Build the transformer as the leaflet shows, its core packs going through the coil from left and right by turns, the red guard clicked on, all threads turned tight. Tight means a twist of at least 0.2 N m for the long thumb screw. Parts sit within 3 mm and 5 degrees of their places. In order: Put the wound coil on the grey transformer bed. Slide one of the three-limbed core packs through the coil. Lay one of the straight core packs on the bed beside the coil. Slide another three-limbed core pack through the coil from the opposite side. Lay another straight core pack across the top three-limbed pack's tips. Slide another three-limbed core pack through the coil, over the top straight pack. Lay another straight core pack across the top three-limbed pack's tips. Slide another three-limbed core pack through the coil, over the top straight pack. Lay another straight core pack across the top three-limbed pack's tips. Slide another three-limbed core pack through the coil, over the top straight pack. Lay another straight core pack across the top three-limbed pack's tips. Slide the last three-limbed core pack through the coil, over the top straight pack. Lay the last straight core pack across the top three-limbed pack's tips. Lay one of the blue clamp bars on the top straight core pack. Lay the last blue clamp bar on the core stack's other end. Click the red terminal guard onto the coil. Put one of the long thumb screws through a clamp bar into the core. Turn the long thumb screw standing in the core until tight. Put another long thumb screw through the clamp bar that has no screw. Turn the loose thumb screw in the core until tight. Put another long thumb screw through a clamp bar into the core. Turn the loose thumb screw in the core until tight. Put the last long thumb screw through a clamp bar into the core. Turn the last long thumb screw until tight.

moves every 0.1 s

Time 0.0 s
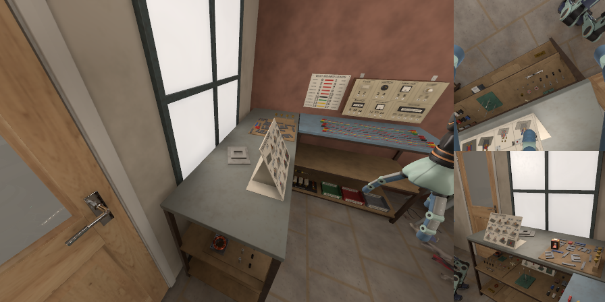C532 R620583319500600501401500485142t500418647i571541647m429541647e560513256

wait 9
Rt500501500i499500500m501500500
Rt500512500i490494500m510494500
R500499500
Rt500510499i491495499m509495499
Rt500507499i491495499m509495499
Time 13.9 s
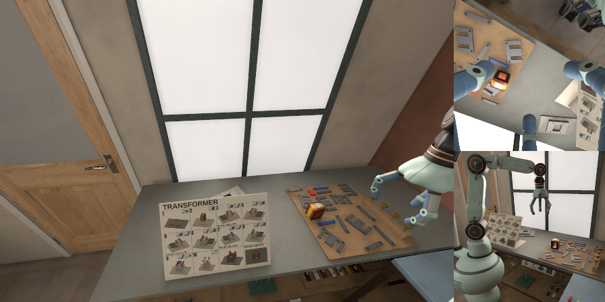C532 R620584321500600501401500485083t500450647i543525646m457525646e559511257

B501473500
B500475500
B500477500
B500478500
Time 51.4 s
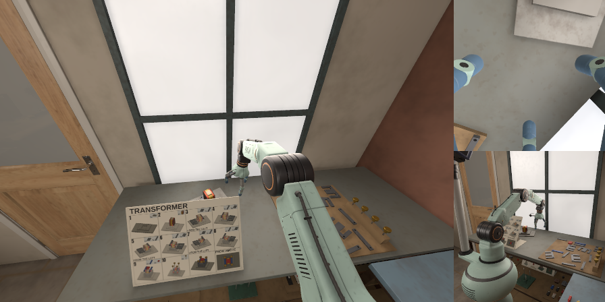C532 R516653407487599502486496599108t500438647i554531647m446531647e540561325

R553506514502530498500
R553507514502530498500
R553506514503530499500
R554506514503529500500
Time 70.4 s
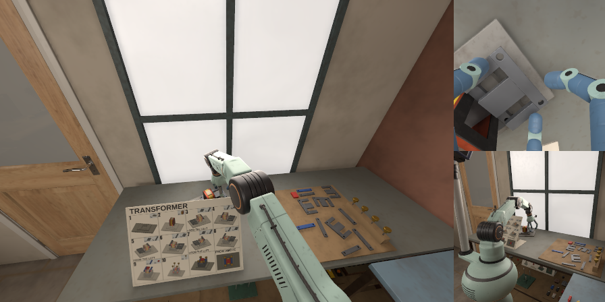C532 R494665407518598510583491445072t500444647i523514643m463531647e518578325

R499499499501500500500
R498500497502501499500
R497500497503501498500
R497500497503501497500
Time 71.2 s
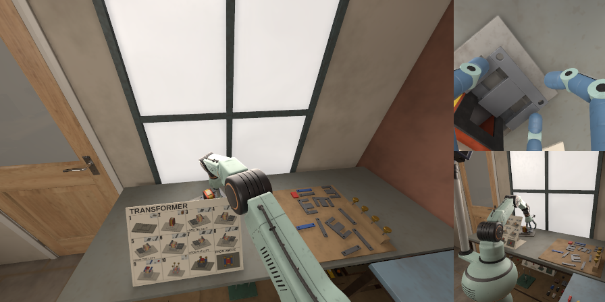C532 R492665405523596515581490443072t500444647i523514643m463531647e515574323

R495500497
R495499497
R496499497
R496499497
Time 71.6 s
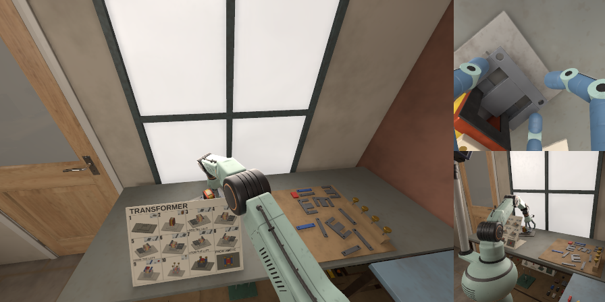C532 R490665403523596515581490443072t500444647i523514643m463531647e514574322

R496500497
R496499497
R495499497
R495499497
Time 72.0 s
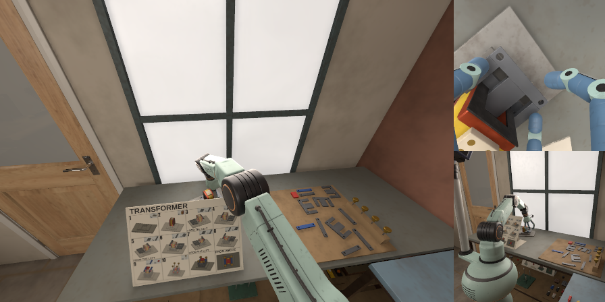C532 R487665402523596515581490443072t500444647i523514643m463531647e513574321

R496499497
R496499497
R495499497
R495499497
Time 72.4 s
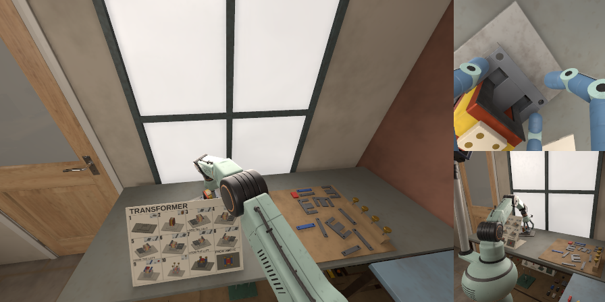C532 R485665401523596515581490443072t500444647i523514643m463531647e512574321

R496499497
R496499497
R496499497
R495499497
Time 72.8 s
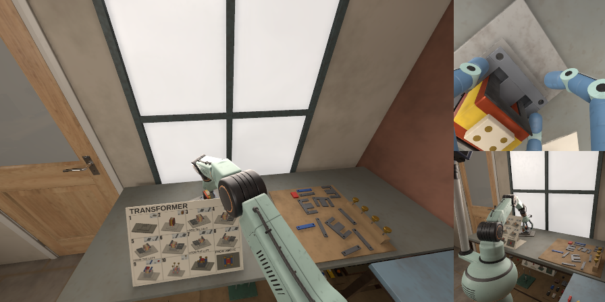C532 R484665400523596515581490442072t500444647i523514643m463531647e511574320

R495499497
R496499497
R496499497
R496499497
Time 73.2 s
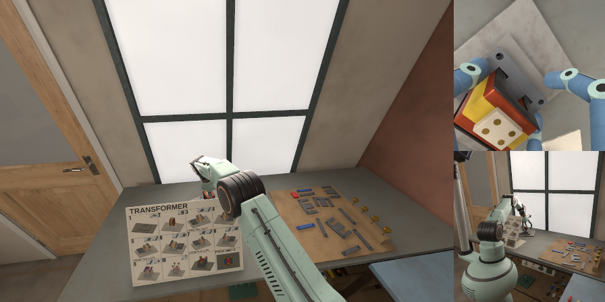C532 R482665399523596515581490443072t500444647i523514643m463531647e510573320

R497499498
hold
hold
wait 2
R500500499501500500500
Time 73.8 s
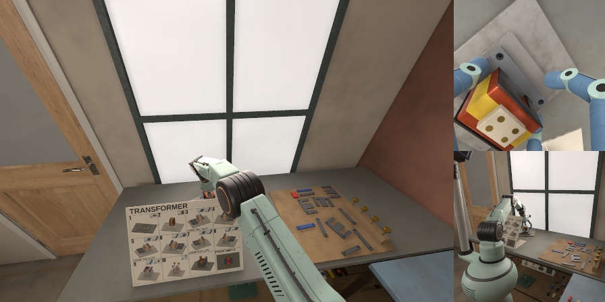C532 R481665398523596515581490443072t500444647i523514643m463531647e510574319

R500501499
R500501500m513485497
R501501500t500510500i507504502m507489499
Rt500501500i520512504m495496500
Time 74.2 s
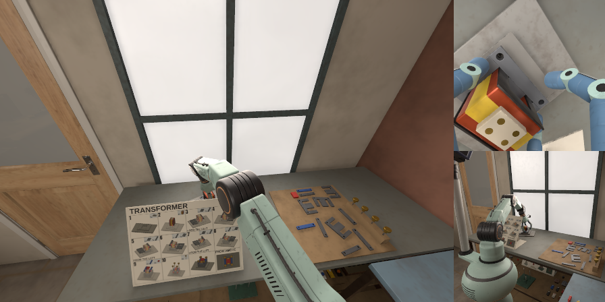C532 R481666398523596516581490442072t500444647i524514643m463531647e510573319

Rt500495500i528516503m486501500
Rt500494500i524514501m484502500
Rt500494500m484504500
Rt500498500m492500500
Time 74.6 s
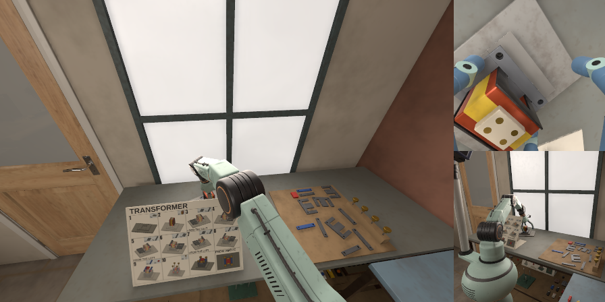C532 R481666398523596516581490442106t500438647i552530647m448532647e510573319

Ri502501500m498499500
hold
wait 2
R500498500
R500496500
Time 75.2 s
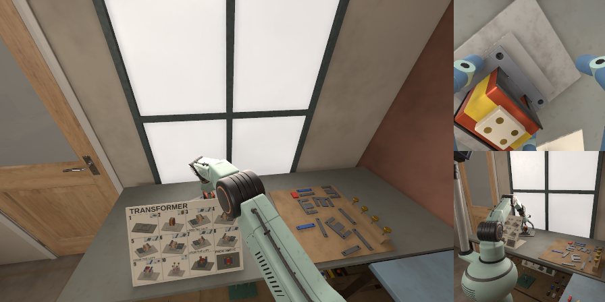C532 R481665398523596516581490442108t500438647i554531647m446532647e510573319

R500493500
R500490500
R499487500
R499487500
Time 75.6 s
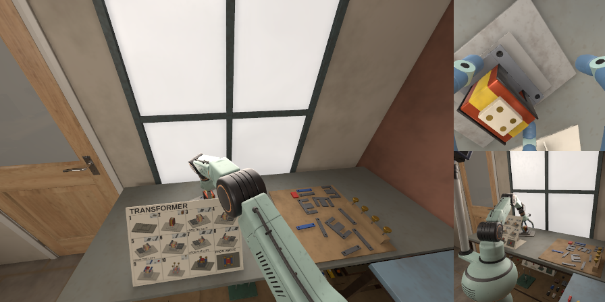C532 R481661398522596516581490442108t500438647i554531647m446532647e510571319

R500492500
hold
hold
hold
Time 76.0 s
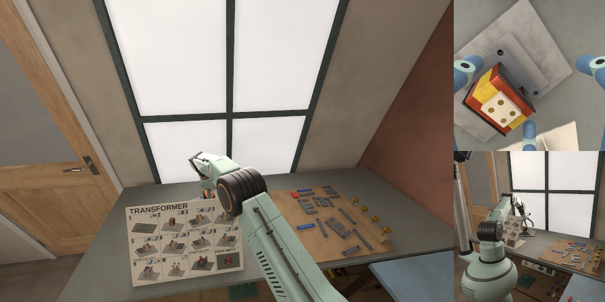C532 R481659398522596516581490442108t500438647i554531647m446532647e510570318

R500491500
R502481499
R509473497499497500500
R518473494498493500500
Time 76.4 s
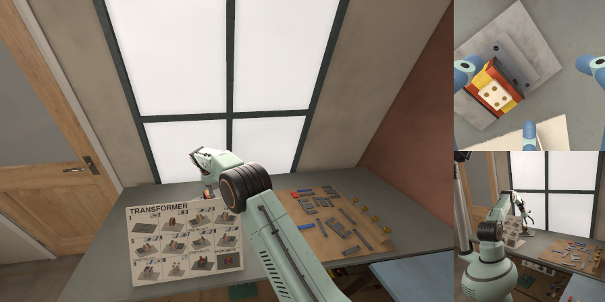C532 R484650397522596516583490445108t500438647i554531647m446532647e512565317

R531480490496487500500
R543490487494481500500
R551498485493476500500
R551503484493473501500
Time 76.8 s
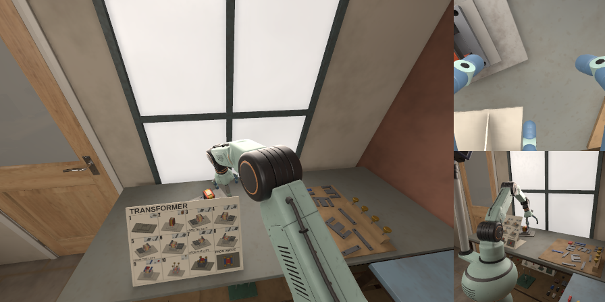C532 R503647392517597514596487475108t500438647i554531647m446532647e523549312

R551505484493471501500
R549506484494470501500
R547506485494470501500
R545505486495470502500
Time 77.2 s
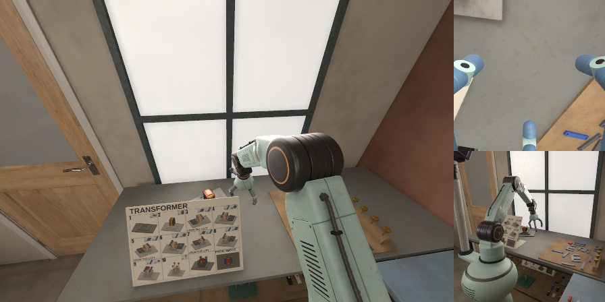C532 R522649386511599512598488515108t500438647i554531647m446532647e536540309

R543505487495470502500
R543505486496469502500
R542505487497470502500
R542505487497470502500
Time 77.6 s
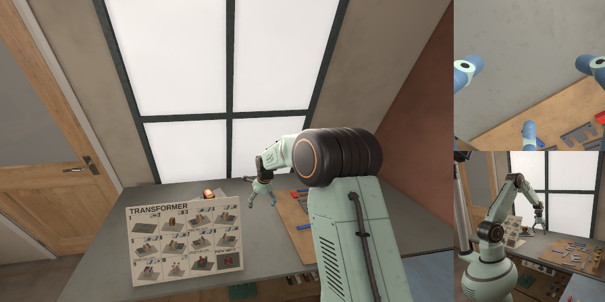C532 R543652380501600510578493563108t500438647i554531647m446532647e547535306

R542505487497469502500
R542505487498469502500
R543505486499469503500
R544505486500469503500
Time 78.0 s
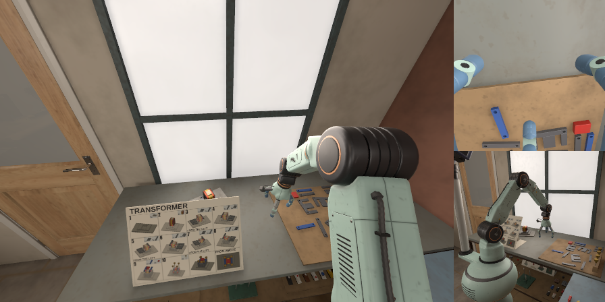C532 R563654374494600507541496591108t500438647i554531647m446532647e558534305

R545506486500469503500
R545506486501469504500
R547506486502469504500
R550506485502470503500
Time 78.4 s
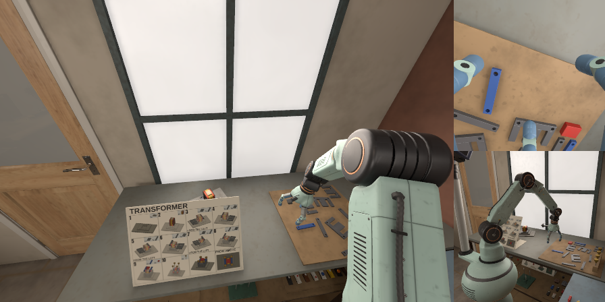C532 R583657368485599504496495600108t500438647i554531647m446532647e570535305

R549506485502473503500
R545506486502476503500
R539505487502480503500
R532504490502485502500
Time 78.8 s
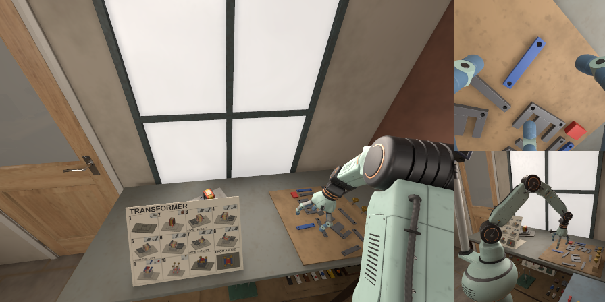C532 R602659362480598502463491592108t500438647i554531647m446532647e582539304

R524503493502489501500
R517502495501493500500
R510501497500497500500
hold
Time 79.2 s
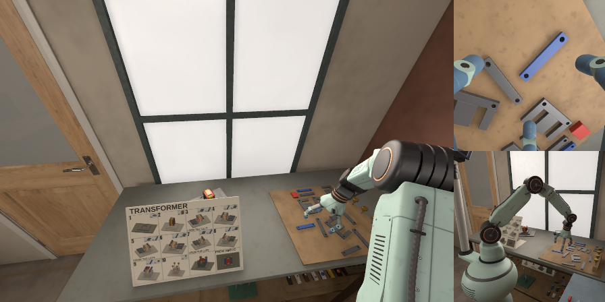C532 R609660361478598501455489589108t500438647i554531647m446532647e587542304

hold
hold
R501507500
R502513501500499499500
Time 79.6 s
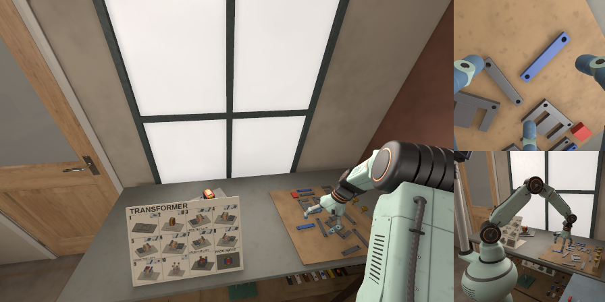C532 R609662361479598501455489589108t500438647i554531647m446532647e588542305

R503518502
R503519502
R502518501
R501515500
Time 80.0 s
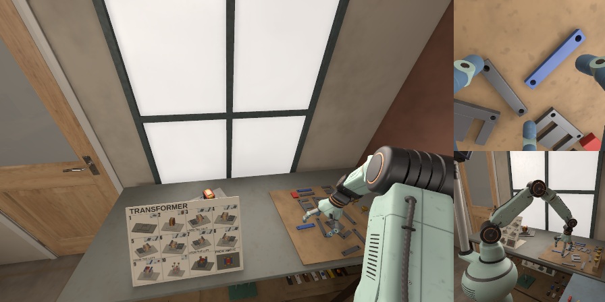C532 R610670361479598501454490588108t500438647i554531647m446532647e589547308

R500511500
R499508500t500507500i495497500m505497500
R500504500t500513500i490494500m510494500
R500502500i490494500m510494500
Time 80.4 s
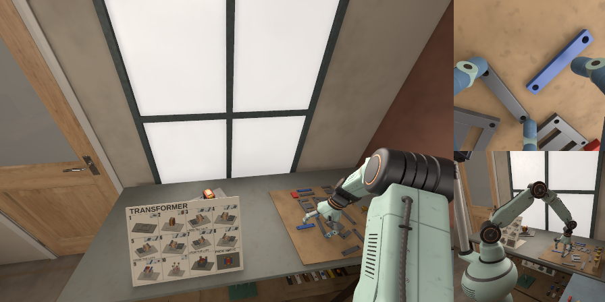C532 R610672361479598501454490588101t500442647i550529647m449531647e590549309

Ri490494500m498500500
Rt500494500i490494500
Rt500495500i494496500m500498500
Rt500502500i494496499m511492500
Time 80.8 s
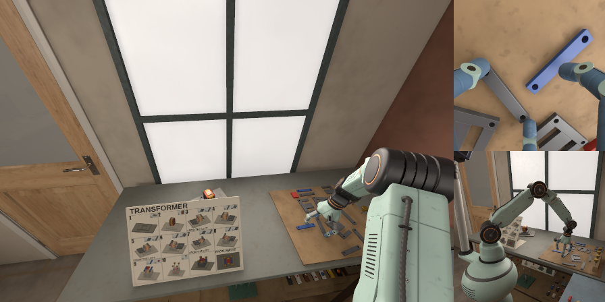C532 R610672362480598501454490588089t500444647i538522647m449530646e590549309

Rt500512499i488493497m521487498
Rt500518498i482490495m526485496
hold
Rm520482496
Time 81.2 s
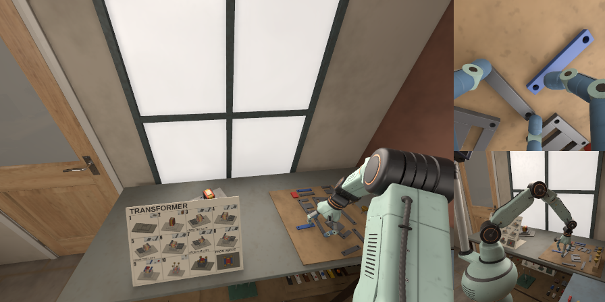C532 R610672361480598500454490588070t500446646i521512642m461533646e590549309

Ri497499500
hold
hold
R499495500
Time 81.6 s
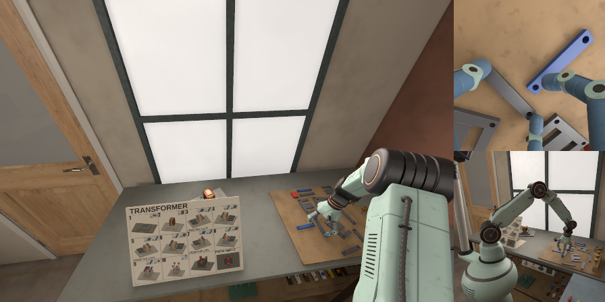C532 R610672361480598500454490588069t500446646i520512642m462533646e590549309

R498488500
R495479501501499500500
R489474502
R478473504500498500500
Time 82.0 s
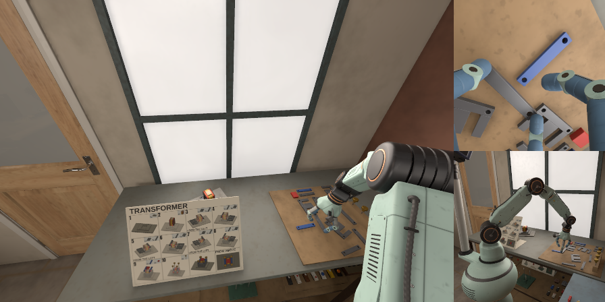C532 R606663362480598501453489588069t500446646i520512642m462533646e587544306

R467472506499498500500
R458474507499497500500
R453477508500496500500
R451478508500496500500
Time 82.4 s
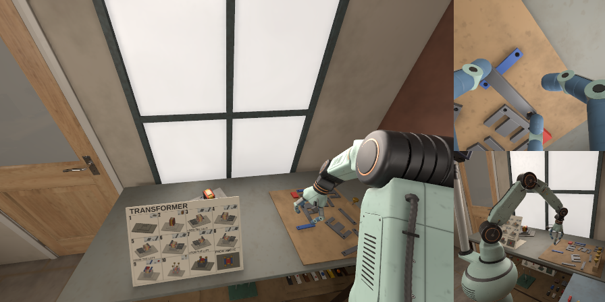C532 R587652365480598500449490585069t500446646i520512643m462533646e576536303

R451478509499496501500
R451479509499495501500
R451479509500495500500
R451479508500495500500
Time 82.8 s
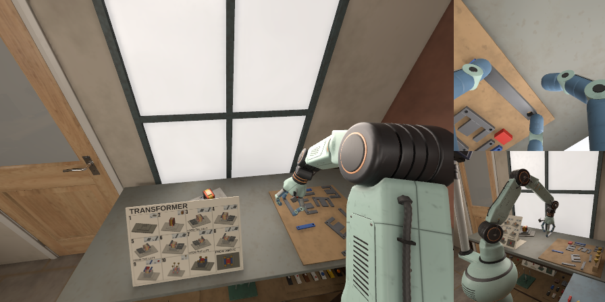C532 R565642368481598498443491582069t500446646i520512643m462533646e564531300

R452479508500495501500
R451478509500495501500
R451479509499495501500
R451479509499495501500
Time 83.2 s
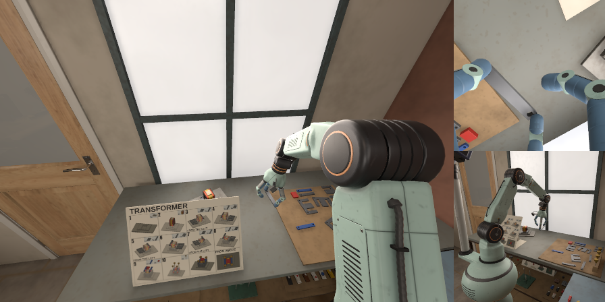C532 R543633371481598495437491577069t500446646i520512643m462533646e555529299

R451479509500495501500
R449482509500495501500
R449487509500495501500
R448494510500494501500
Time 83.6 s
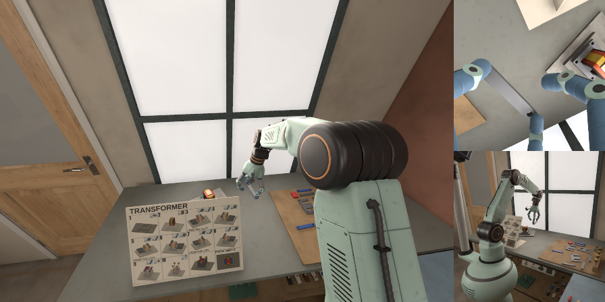C532 R520626375480598494431491572069t500446646i520512643m462533646e546530299

R448501509500494501500
R448509509500495501500
R449515509500496501500
R450520509500495501500
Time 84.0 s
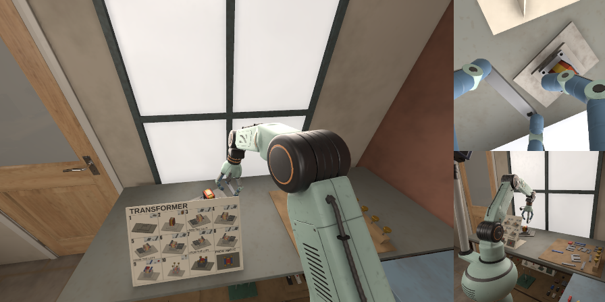C532 R497630378481598491426491566069t500446646i520512643m462533646e536537306

R451522509500495501500
R451522510500496501500
R452522509500496501500
R452523509500496501500
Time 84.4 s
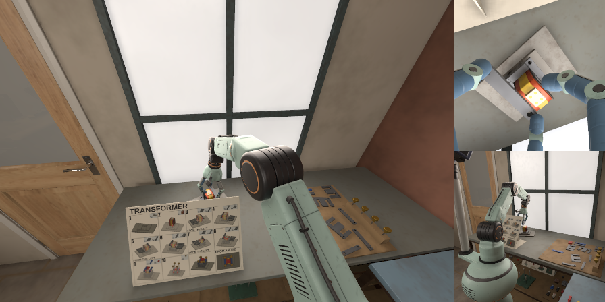C532 R475640382481598489421492561069t500446646i520512643m462533646e524550313

R453525510500497501500
R459530510501497501500
R468535510501497501500
R483535509
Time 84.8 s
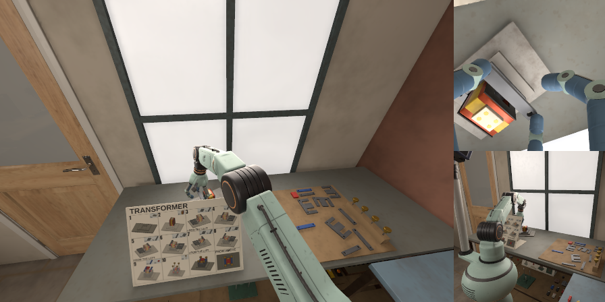C532 R459654385481597488418491557069t500446646i520512643m462533646e513569319

R496532508
R504525507501500501500
R505519504
R503509502
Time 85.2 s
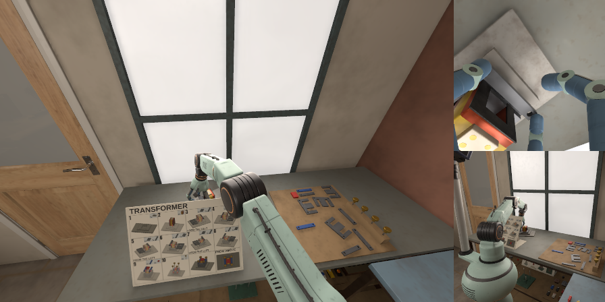C532 R459664388480597488418490557069t500446646i520512643m462533646e512577322

hold
hold
R501500500
R502501501499500501500
